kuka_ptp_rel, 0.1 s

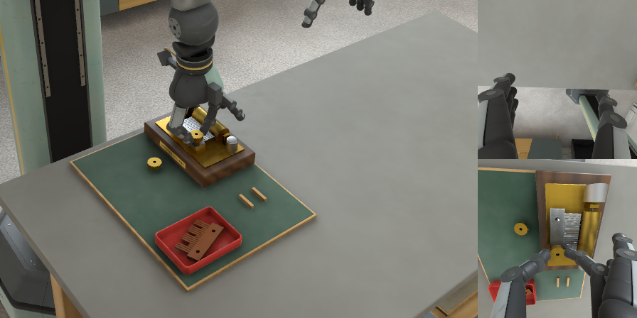R joints 103 10 -112 103 -63 9 84, 459 21 80, -2 8 -100, -15 99 9, 19, tips 0 -19 144, 23 89 140, 0 18 146, -23 89 140. L joints -11 115 8 128 -72 17 -135, 375 416 178, 0 0 -100, 0 -100 0, 126, tips 0 76 145, 23 -74 147, 0 -74 147, -23 -74 147. Torso joints 686. Base. Camera 1219 -528 830, -57 50 -65, 59 80 8

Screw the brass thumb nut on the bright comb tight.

R: PTP_REL {A1 -0.60, A2 -0.20, A3 0.94, A4 0.12, A5 -1.42, A6 -1.24, A7 12.35}
R: GRIP(3.9)
R: SET_index({index_x 0.0, index_y -1.8, index_z 0.8})
